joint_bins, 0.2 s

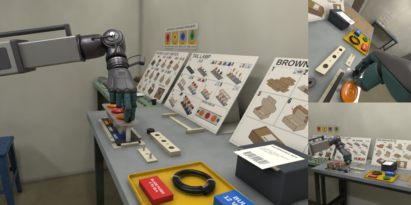R joints -2 99 146 -35 -89 75, 712 -82 92, 2 1 -100, 25 -97 -1, 17, tips 15 32 122, 24 63 123, 6 64 122, -8 28 65, -17 30 57. Torso joints 510. Base. Camera 727 -732 282, 9 97 -23, 100 -9 3

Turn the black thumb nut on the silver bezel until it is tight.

127 126 163 126 80 198 6 128 128 128 128 128 128 128 128 128 128 128 128 128 128 128 128 128 128 128
